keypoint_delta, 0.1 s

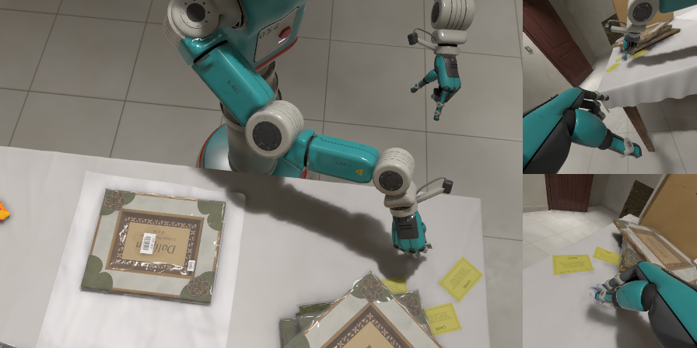R 276 807 211, 49 87 -6, -10 -1 -99, 0, tips 10 25 83, 11 37 84, 4 29 48, -7 26 43, -14 26 39. L 308 783 482, -37 87 -33, -39 17 91, 46, tips 10 7 81, 10 -69 82, 4 -29 50, -7 -26 44, -14 -25 40. Camera 849, 0 92 39, 100 0 0

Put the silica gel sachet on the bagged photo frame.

R500500500t502521492i503481492m500500498r500500498l500500498 L500500500498501504502499496t500500500i500499500m500500500r500500500l500500500
